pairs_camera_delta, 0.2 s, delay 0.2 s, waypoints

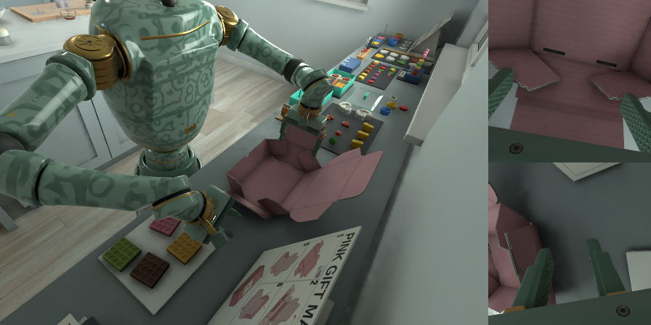R -26 149 621, 49 42 77, -53 84 -12, 36. L 178 -60 853, -10 73 68, -81 -45 37, 110. Base. Camera 1389, 8 -73 -67

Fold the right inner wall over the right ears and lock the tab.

R: position x=+0 y=+0 z=+0 | L: position x=-7 y=+3 z=+7 rotation rx=-1.2 ry=+0.5 rz=-0.5 | base forward=+0 left=+0 turn_left=+0.0
